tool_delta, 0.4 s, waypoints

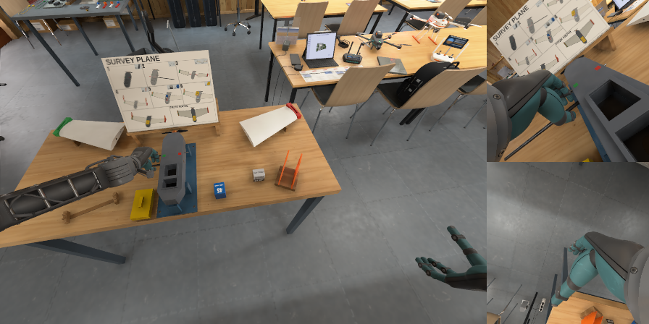R 527 530 94, 11 50 86, -7 86 -50, 96, tips 15 -12 123, 21 106 124, 4 106 125, -13 107 122. L -365 620 423, -3 98 20, 5 21 -98, 21, tips 15 -29 124, 24 -65 125, 7 -65 125, -10 -41 64. Base. Head 8 55. Camera 720, 0 82 57, 100 0 0

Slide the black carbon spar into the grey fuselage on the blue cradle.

R500500500t500500500i500500500r500500500 L489501500500500500501t500500500i500500500m500500500r500501502 B500500500
